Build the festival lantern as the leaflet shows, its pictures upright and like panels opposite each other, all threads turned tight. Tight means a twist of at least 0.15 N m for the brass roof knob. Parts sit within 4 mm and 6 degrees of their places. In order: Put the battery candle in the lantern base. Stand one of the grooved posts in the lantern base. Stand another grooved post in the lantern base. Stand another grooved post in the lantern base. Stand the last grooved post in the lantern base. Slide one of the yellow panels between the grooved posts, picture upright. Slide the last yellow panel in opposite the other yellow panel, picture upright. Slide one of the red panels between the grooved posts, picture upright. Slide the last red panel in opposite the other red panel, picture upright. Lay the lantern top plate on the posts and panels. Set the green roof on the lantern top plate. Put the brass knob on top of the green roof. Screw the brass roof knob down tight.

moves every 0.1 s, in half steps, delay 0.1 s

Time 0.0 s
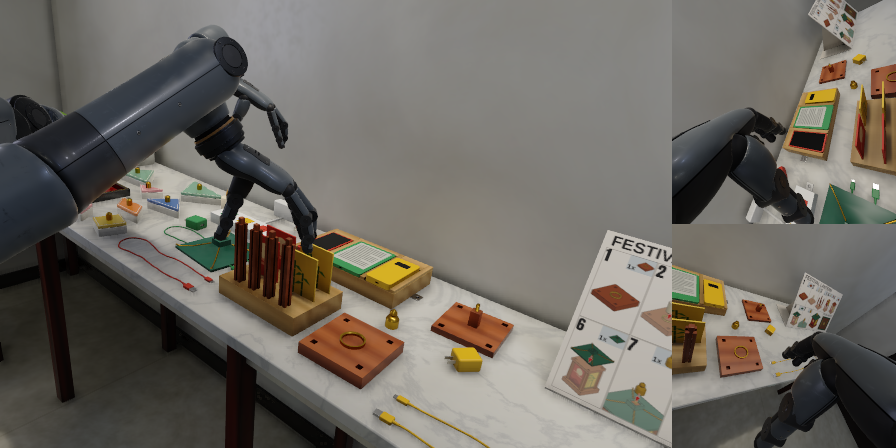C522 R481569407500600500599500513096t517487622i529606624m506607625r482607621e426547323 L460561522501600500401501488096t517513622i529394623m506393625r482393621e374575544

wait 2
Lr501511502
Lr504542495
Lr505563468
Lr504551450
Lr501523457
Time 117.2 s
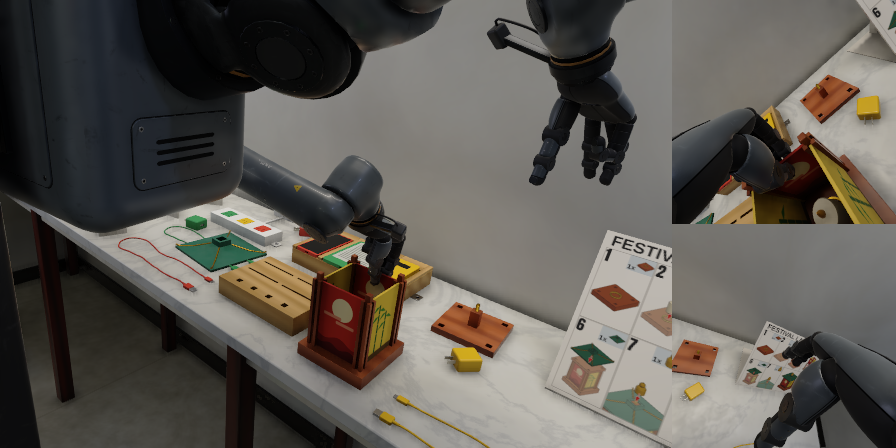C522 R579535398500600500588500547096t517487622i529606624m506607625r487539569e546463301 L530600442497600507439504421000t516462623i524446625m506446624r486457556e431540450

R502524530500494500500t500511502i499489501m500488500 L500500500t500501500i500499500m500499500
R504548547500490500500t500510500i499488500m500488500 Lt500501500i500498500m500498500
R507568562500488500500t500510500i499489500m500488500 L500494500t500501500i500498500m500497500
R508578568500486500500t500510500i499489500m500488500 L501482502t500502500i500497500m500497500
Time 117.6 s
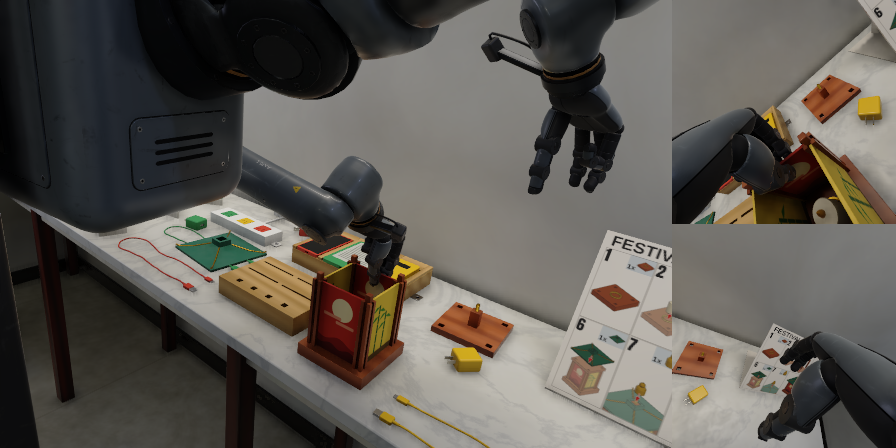C522 R579542406500600500586500551074t517501624i528590625m506592625r487540567e556475307 L530599442497600508439504421003t517464623i524444625m506444625r486457556e431540450

R507580569499486498500t500511500i499489500m500488500 L501464502498502501500t500507500i501491500m500492500r500501504
R505582570499484498500t500510500i499489500m500488500e540580563 L500444500t500506500i501492500r500501505
R505582570502484499500t500509500i499494500m500493500e529572559 L496440502500500500500t500504500r500501505
R505580570502486499500t500509500i499495500m500495500 L493452504r500501505
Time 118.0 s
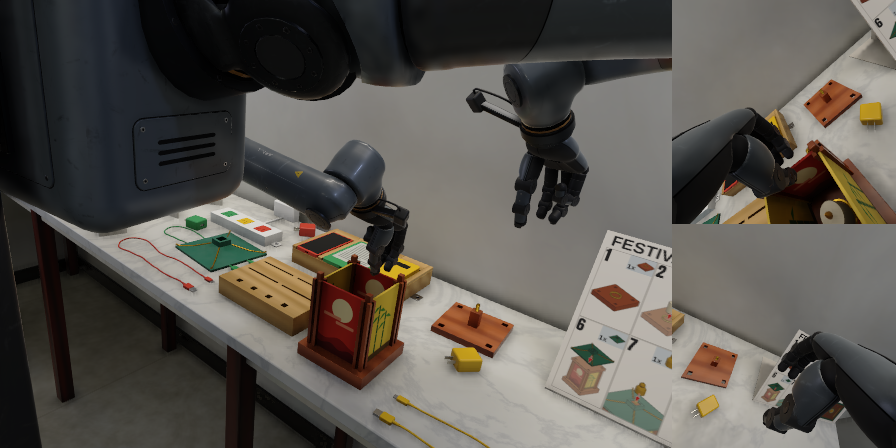C522 R581560421500600499579501561046t517513624i526576625m506576625r487540567e565493320 L530590442497600507439504421017t516470623i525437625m506437625r487458560e431537452

R507582569502486499500t500500499m500498500 L482468514r500501505e484486517
R507582569502484499500t500505499i499494499m500495499r500500498 L463480528r500501504e464488526
R507584569501484497500t500503500i500498500m500498500r500500499 L442486544498498501500e440492531
R505582570501486497500t500504500i500498500m500498500 L425488555497496499500e420492533
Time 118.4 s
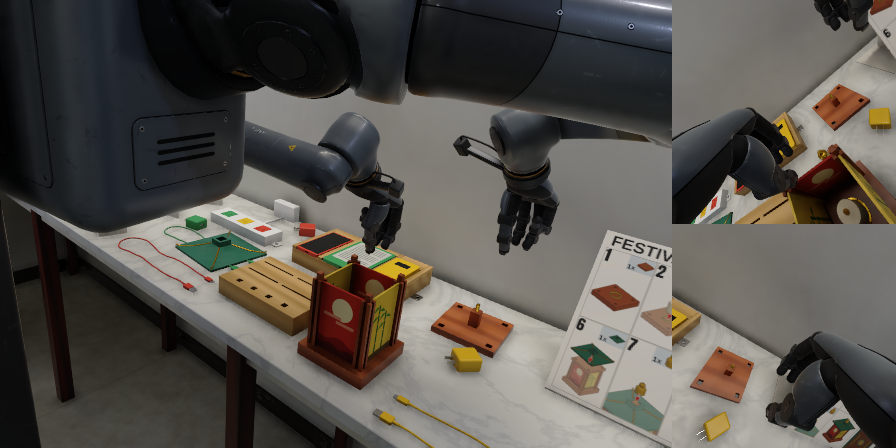C522 R582578436499600500572501569036t517519623i526571624m506572624r487540566e567508334 L524584446497600507439504421018t516470623i525436625m506436625r487460566e423535457

R506580571502486499500t500509499i500496499m500496499r500500498 L417488561e408486532
R507580569502484499500t500501500i500501500m500501500r500500501 L415492562497498499500e405484525
R507578566502484499500 L416492564e404480519
R509574561502486499500 L416492564498498501500e404474514
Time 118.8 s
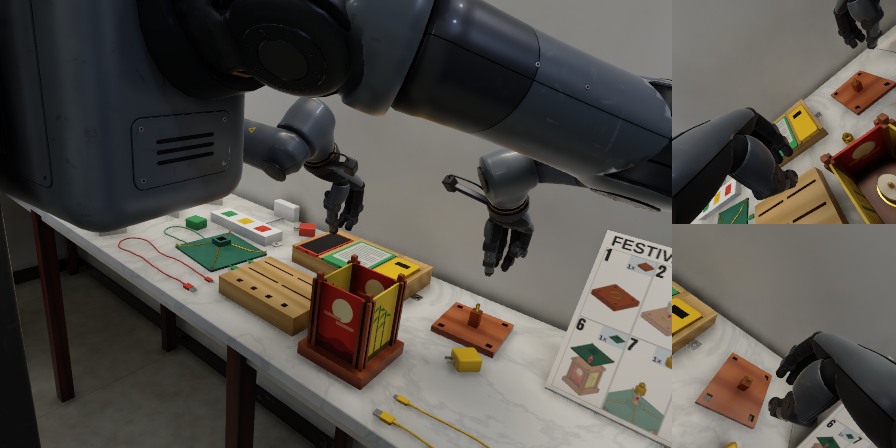C522 R583596452499600499564501577029t517524623i526570624m506570624r487540566e563520350 L506581459499600505441503420018t516470623i525436625m506436625r487460566e401532463

R507556548502490499500t500498500 L417494561498498501500e407470508
R505538531501494497500 L415494562498498501500e408464501
R503518519 L415492562497496499500e410458495
R501506506502498499500 L415492562
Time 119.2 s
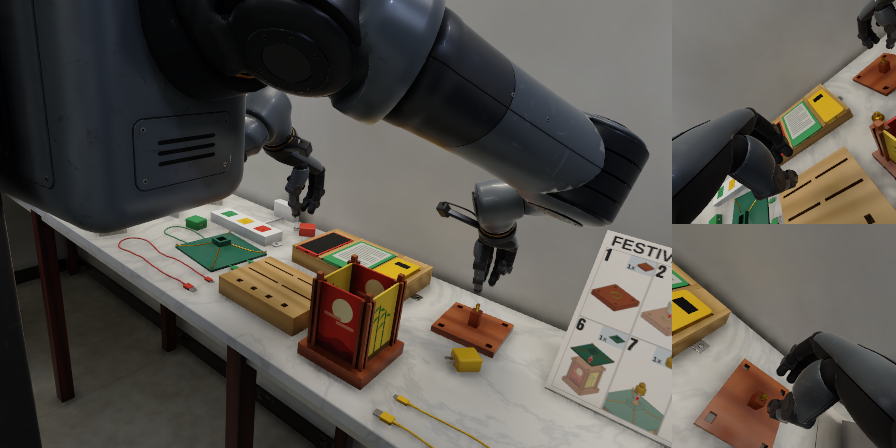C522 R584608461500600499558501581034t517522623i526572625m506572624r487540567e559526360 L487580473498600504442503419018t516470623i525436625m506436625r487460566e381524463

R502500499 L415492562498498501500
L415492562498498501500
L418492563497498499500
L416494564499496498500e438438476
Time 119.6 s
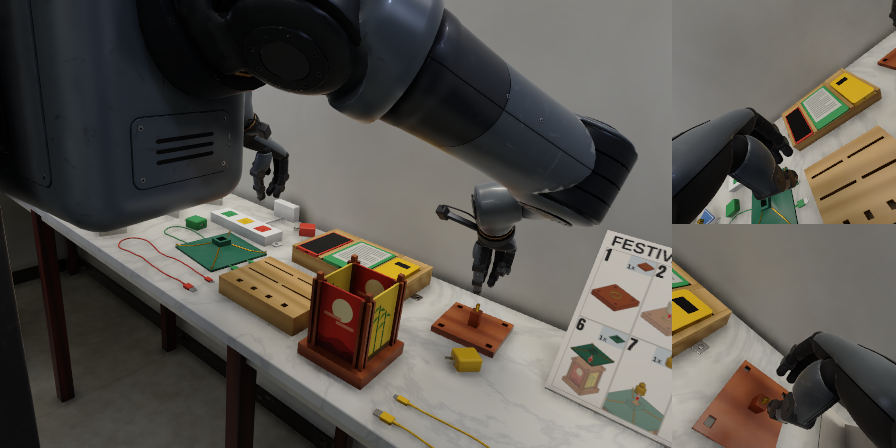C522 R584608461500600500558500582034t517522623i526572625m506572624r487540567e558526360 L469578487499600503443501418018t516470623i525436625m506436625r487460566e363513459

L414494565499496498500
L415492562
L415492562498498501500
L415492562498498501500
